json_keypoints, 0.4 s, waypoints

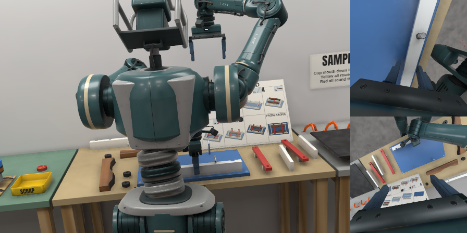R 392 -142 1343, 0 0 -100, 0 100 0, 110. L 236 -74 941, 0 -1 -100, -98 -18 0, 42. Base. Camera -1203 -232 1550, 95 14 -26, 12 -99 -9
{"right": {"points": [391.8, -141.8, 1463.0, 391.8, -206.8, 1343.0, 391.8, -76.8, 1343.0]}, "left": {"points": [236.2, -73.4, 1060.7, 205.5, -79.8, 940.9, 266.3, -68.9, 940.6]}, "base": [0.0, 0.0, 0.000]}

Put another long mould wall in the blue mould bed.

{"right": {"points": [391.8, -141.9, 1462.7, 391.8, -206.9, 1342.7, 391.8, -76.9, 1342.8]}, "left": {"points": [239.1, -70.0, 1083.7, 208.6, -77.5, 963.8, 269.0, -65.0, 963.5]}, "base": [-0.2, 0.0, 0.000]}
